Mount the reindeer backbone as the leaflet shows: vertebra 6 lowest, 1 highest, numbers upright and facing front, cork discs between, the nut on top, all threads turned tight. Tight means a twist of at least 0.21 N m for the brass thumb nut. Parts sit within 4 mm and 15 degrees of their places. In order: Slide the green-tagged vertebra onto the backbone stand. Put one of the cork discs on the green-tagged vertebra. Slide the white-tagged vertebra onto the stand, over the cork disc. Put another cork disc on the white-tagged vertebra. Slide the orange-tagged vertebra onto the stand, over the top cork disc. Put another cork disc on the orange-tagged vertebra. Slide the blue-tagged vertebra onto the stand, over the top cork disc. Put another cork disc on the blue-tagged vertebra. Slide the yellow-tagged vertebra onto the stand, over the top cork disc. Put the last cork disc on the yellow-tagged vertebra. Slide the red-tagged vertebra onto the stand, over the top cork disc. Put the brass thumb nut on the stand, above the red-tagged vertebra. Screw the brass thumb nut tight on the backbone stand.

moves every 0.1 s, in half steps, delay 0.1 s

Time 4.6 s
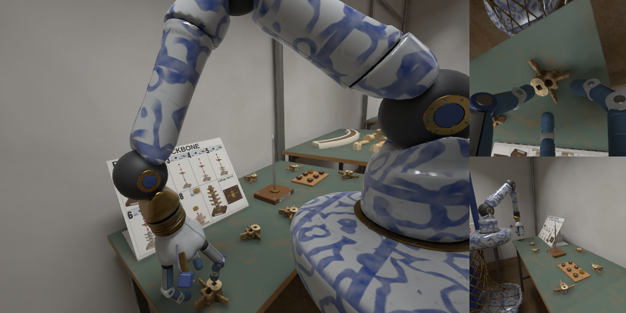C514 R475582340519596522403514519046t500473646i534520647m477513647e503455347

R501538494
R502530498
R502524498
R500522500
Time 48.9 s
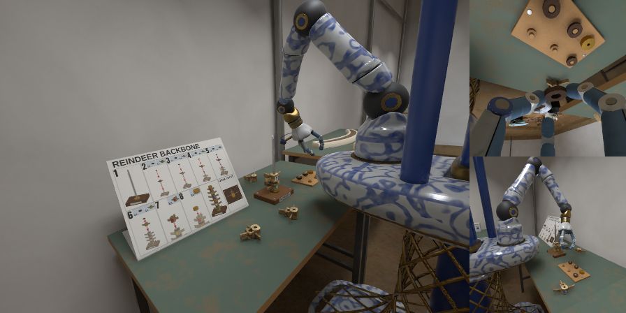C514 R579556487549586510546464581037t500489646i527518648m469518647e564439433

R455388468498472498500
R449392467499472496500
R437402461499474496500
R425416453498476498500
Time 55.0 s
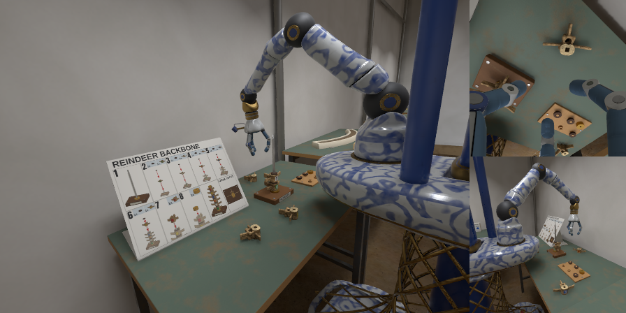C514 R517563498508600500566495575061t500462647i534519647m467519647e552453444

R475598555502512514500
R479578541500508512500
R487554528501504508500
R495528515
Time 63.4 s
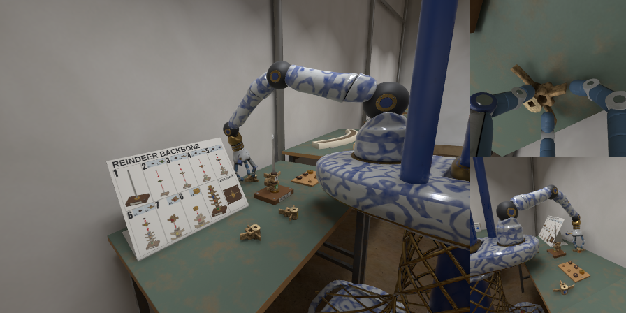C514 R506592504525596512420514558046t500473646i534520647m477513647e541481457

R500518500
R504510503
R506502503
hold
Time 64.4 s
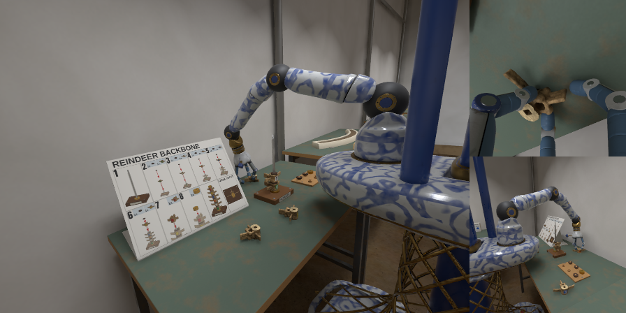C514 R507594504525596512420514558039t500479647i534520647m482511648e540482458

Rt500506499m508493497
Rt500508499m510491496
Rt500509498m511489494
Rt500510496m511488493
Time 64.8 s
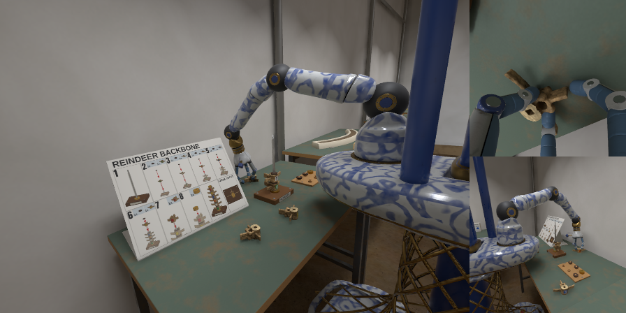C514 R507594504525596512420514558037t500480648i534520647m483511648e540482458

Rt500511495m510487494
hold
hold
R500476500
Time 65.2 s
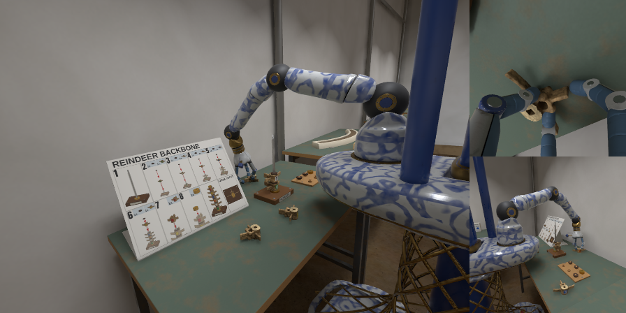C514 R507594504525596512420514558036t500481648i534520647m484511648e540482458

R500446498500504500500
R506418491500520500500
R509400483500538500500
R511396480500550500500
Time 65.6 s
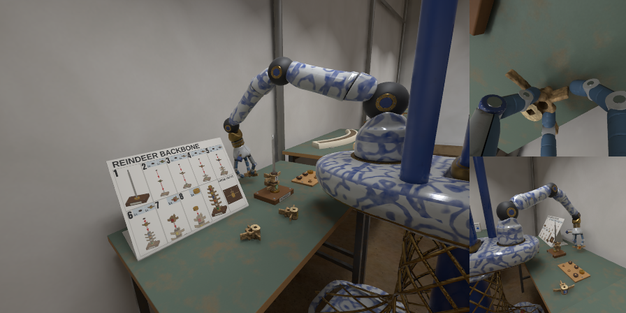C514 R508581503526596510426513566036t500481647i534520647m484511648e544472455

R512398478500558500500
R512400478500564500500
R514402478500566500500
R514402478500568500500
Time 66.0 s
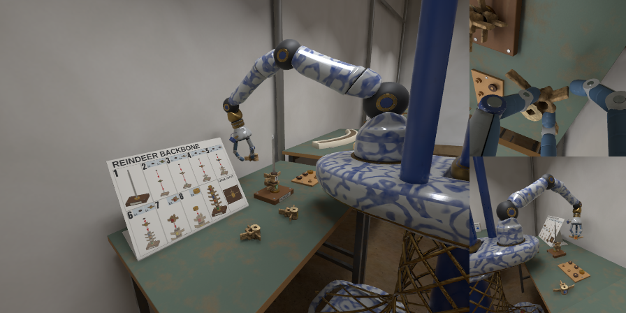C514 R510559498527596498462512591036t500481647i534520647m484511648e549460451

R514404478500566500500
R517404472500562500500
R521406461500558500500
R529412444500550500500
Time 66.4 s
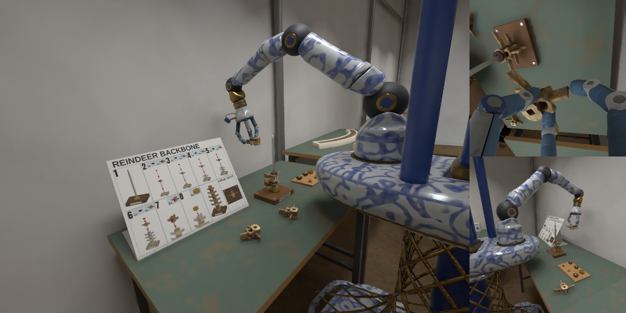C514 R514538492522597487508512599036t500481647i534520647m484511648e557449446

R538420429500538498500
R546436416500520498500
R547454408
R541474422
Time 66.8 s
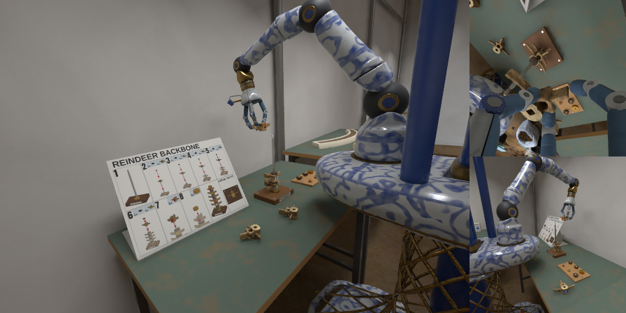C514 R522522475518597483530511595036t500481647i534520647m484511648e571435434

R529490444
R515498472
hold
hold
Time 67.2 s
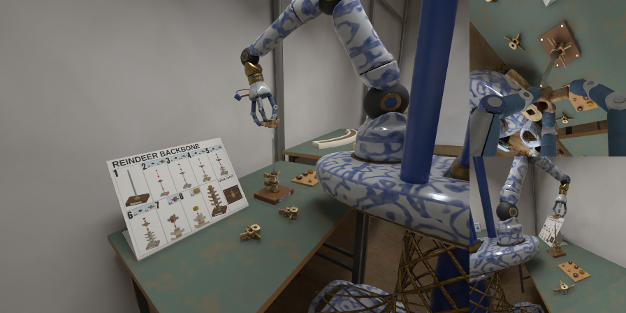C514 R528520465519597483530511595036t500481647i534520647m484511648e576432430

hold
R498512498
R498526498
R498530500
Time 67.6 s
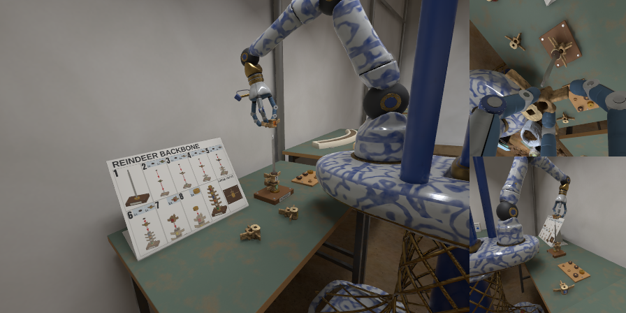C514 R527522465519596482530511595036t500481647i534520647m484511648e575432430

R500528500
R502526500
R500524500e486506498
R500522500
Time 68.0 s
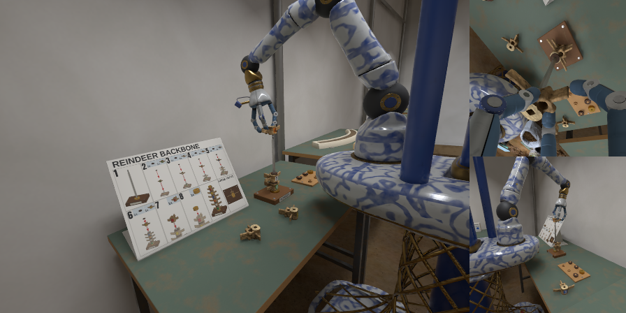C514 R527528465519596482530511595036t500481647i534520647m484511648e573434431

R500522500
R502522500
R500524500
R500530500
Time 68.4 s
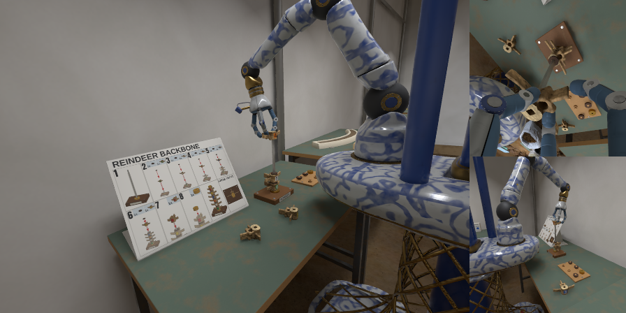C514 R527533465519596482530511595036t500481647i534520647m484511648e570435431

R500538500
R500556500
R500576500
R500588500500500500500
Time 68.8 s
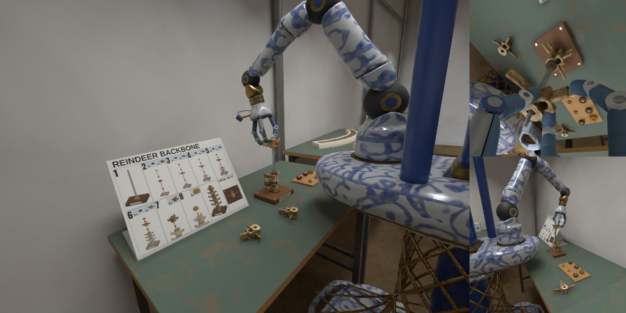C514 R527544465520596482530511595036t500481647i534520647m484511648e565438434

R500590500
R500578500
R500562500
R500542500
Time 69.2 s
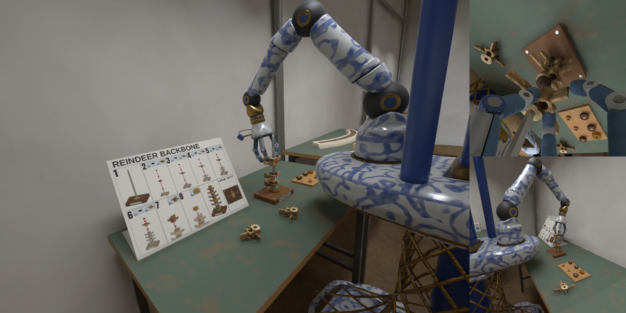C514 R527562465520596482530512595036t500481647i534520647m484511648e557446438

R500526500
hold
hold
Rt500500499m501497499
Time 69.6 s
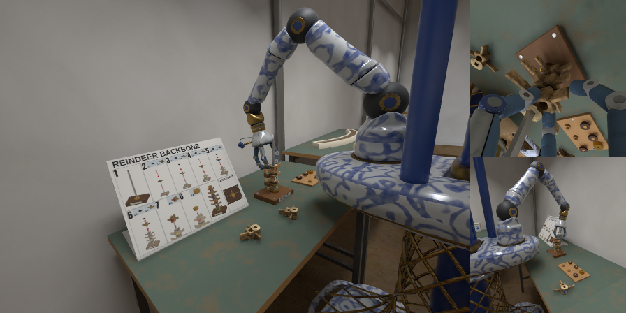C514 R527567465520596482530511595036t500481647i534520647m484511648e555447439

R498500502t500500499m500499500
Rt500499500m499500500
R497494504i501501500m499500500
R492472513t500499500i502501500m499501500
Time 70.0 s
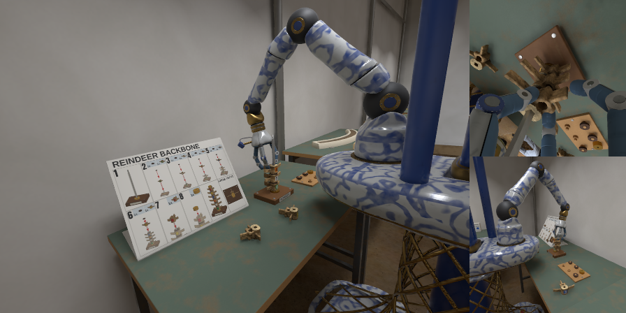C514 R527567465520596482530511595039t500479648i534520647m482512649e555447439

R490452525t500499500i503502500m499501500
R504446549503504496500t500494500i506503500m495503499
R523450573507508493500t500486500i510505500m487507499
R554468576512512490500t500485499i510506500m486507498
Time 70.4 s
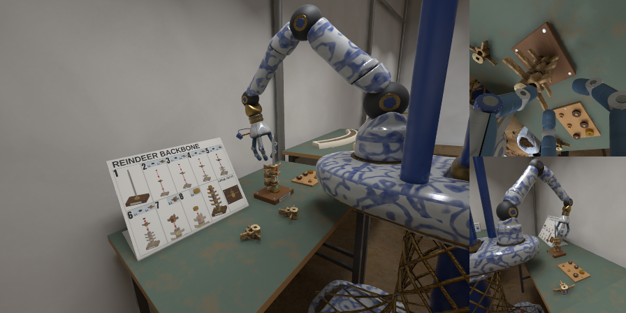C514 R528556476521596484533508594051t500473648i540523647m477515648e559445440

R586490569517518484500i506504500m489505499
R600508559521522481500i501501499m494502499
R601518553524524480500i498499500m498500500
R600526545522524477500i497498500
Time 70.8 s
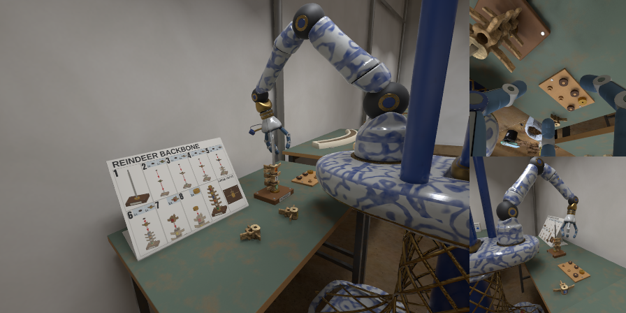C514 R548557490531595494548490587069t500462647i544526646m467520647e561444441

R601536539520524477500i496498500
R602548535520524477500i496498500
R601554529518522479500i496497500
R601558525513516482500i496497500
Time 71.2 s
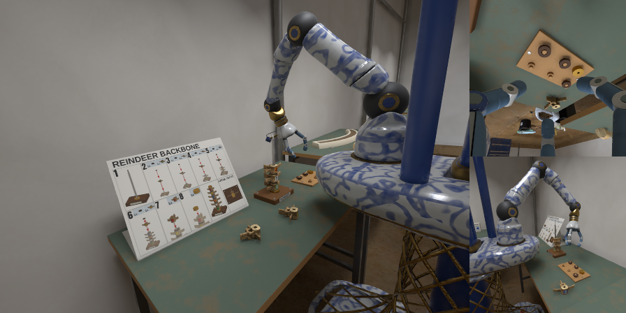C514 R571566498545589499559471575066t500462647i540523647m467519647e555450445

R602562523510512487500i496497500
R602564523505506493500i495498500
R598560522i495498500
R578548517i496498500
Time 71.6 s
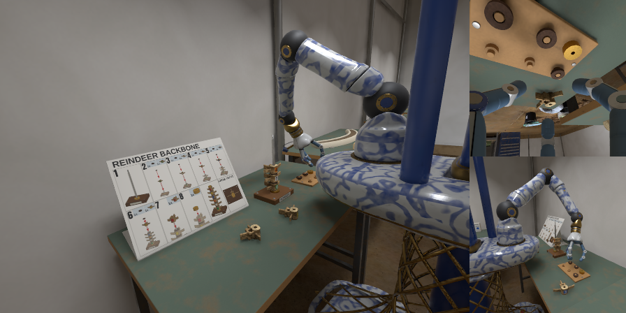C514 R593580504551586499561464570062t500462647i535521647m467519647e554460457

R553532511
R526514502
R508504499
hold
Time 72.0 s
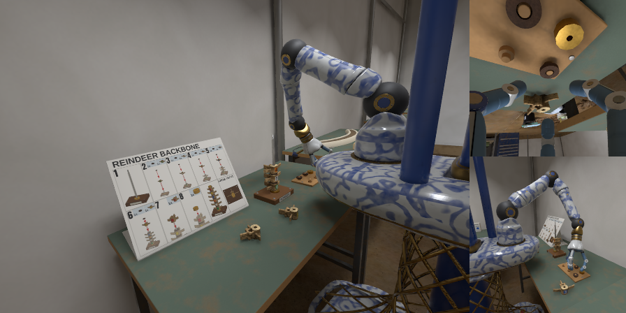C514 R600584505551586500561464570061t500462647i533519647m467519647e555463461

hold
Rt500513502i503501500m502499500
Rt500511503
Rt500512502
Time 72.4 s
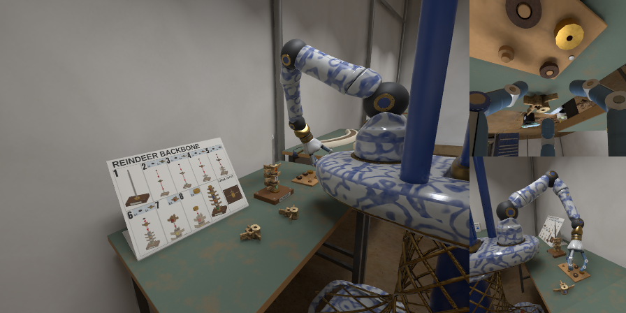C514 R600584505551586500561464570055t500470648i535520647m468519647e555463461

Rt500516499i501501500m501499500
Rt500515498
Rt500511498
hold
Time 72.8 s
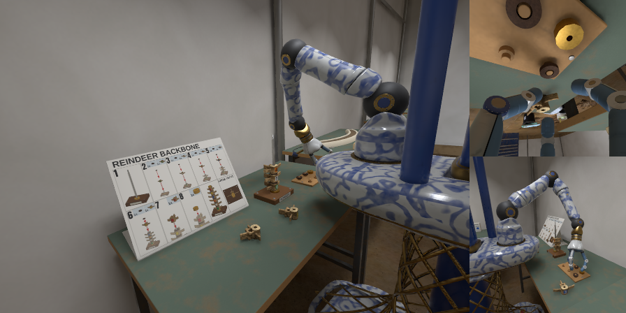C514 R600584505551586500561464570044t500487647i536521647m469518647e555463461

hold
hold
R501514496
R500526490
R499530492
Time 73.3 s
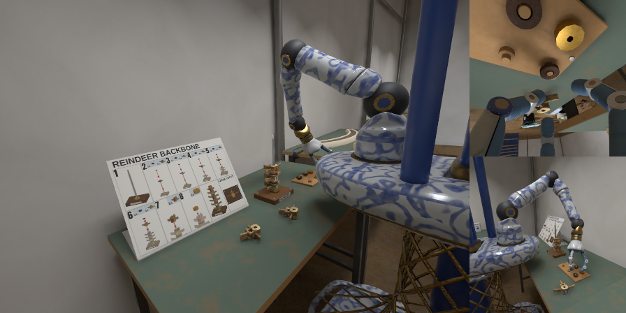C514 R600586504551586500561464570043t500488647i536521647m469518647e554465462

R500528498
R502526500
R500520500
R499512504
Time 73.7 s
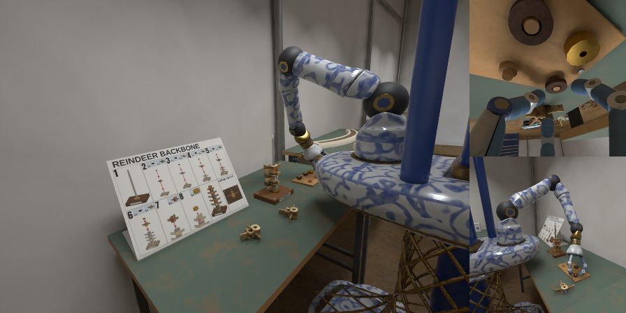C514 R600592504551586500561464570043t500488647i536521647m469518647e552469464

R501504506
hold
R500498502
hold
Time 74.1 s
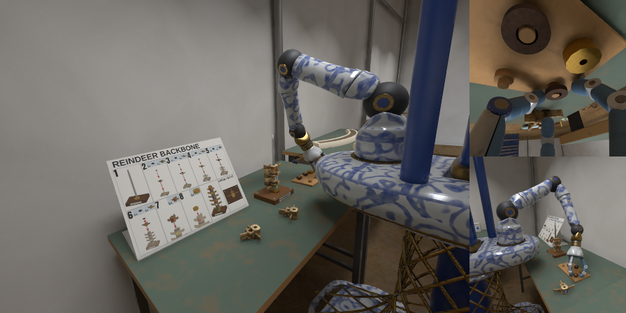C514 R600593504551586500561464570043t500488647i536521647m469518647e552470465

hold
Ri494496500
Ri494497501
Ri494497501
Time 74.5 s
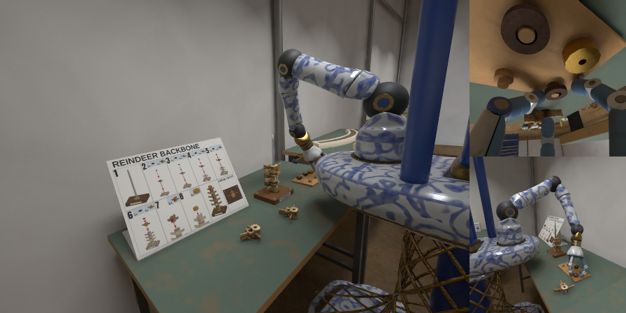C514 R600593504551586500561464570042t500488647i533519647m469518647e552470465

Ri494497500
Ri493496500
Rt500501499i493495499
Rt500502499i492494498
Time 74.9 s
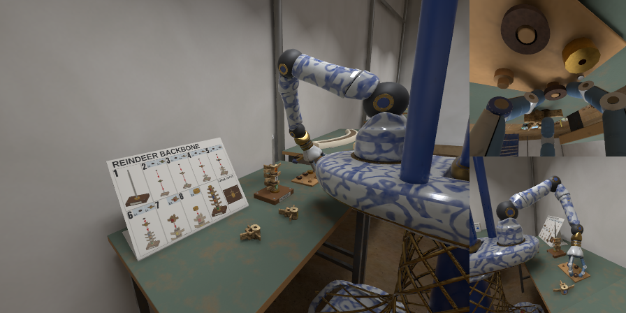C514 R600593505551586500561464570038t500487647i528517648m469518647e552470465

Rt500504498i492493497
Rt500506497i492492497
Rt500507497
Rt500507497i492492497
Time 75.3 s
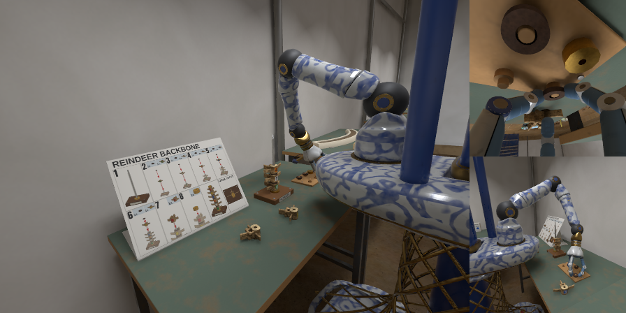C514 R600593505551586500561464570036t500488647i526515647m469518647e552470465

hold
R500496500
R500482500
R500462500
